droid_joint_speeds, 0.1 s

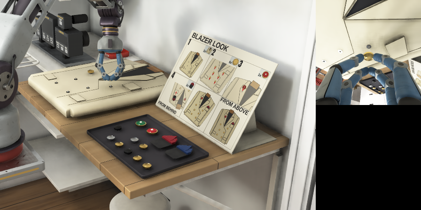R joints -32 47 80 -10 72 67, 804 274 88, -18 -30 -94, 86 -50 -1, 19, tips 18 -17 146, 18 19 146, -18 5 146, -18 -5 146. Torso joints 399. Camera -33 -1248 744, 52 75 -40, 83 -56 3

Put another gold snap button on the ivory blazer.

[0.00, 0.02, -0.03, 0.00, 0.01, 0.00, 0.96, 0.000, -0.025, 0.015, 0.000, 0.040, 0.020, 0.000, 0.040, 0.025, 0.000, -0.040, 0.025, 0.000]
